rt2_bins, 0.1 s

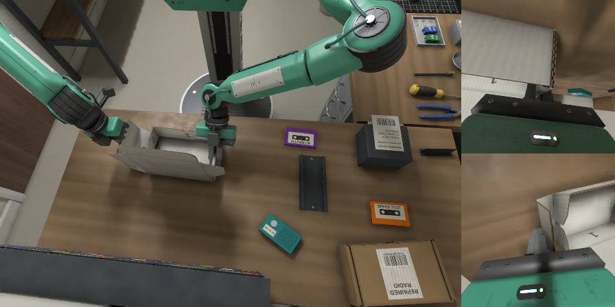R 559 -205 54, 2 27 -96, 5 96 28, 0. L 596 69 37, 68 -3 -73, 5 100 0, 9. Base. Camera 857 179 752, -38 -9 -92, -10 99 -5

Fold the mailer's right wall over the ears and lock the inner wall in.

0 128 131 129 142 127 128 254 128 128 128 128 128 128 254 128 128 128
